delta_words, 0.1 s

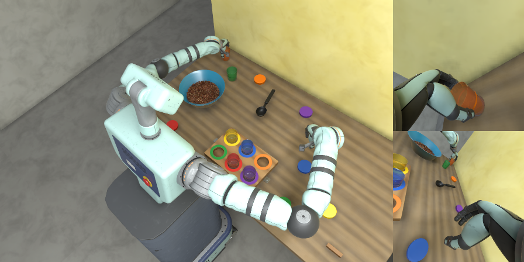R 286 1110 638, -1 100 0, 0 0 100, 36, tips 13 15 105, 18 63 105, 3 64 105. L -13 1243 1299, 6 99 16, -39 17 -91, 48, tips 13 -9 105, 18 -69 106, 3 -68 105. Base. Camera 1292, -11 83 54, 99 13 0

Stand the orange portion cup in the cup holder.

R right 0 close 1t500501500i500500500m500499500 L right 0 close 3t500496500i500501500m500501500 B500500500
